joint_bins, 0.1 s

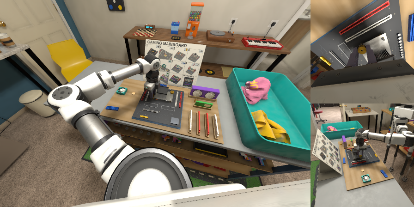R joints -49 96 88 108 83 90 66, 714 -45 886, -1 0 -100, 81 -58 -1, 24. Torso joints 586. Base. Camera 245 -9 1372, 63 -7 -77, -11 -99 0

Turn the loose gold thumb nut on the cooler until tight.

129 129 128 128 129 129 135 90 128 128 128 128
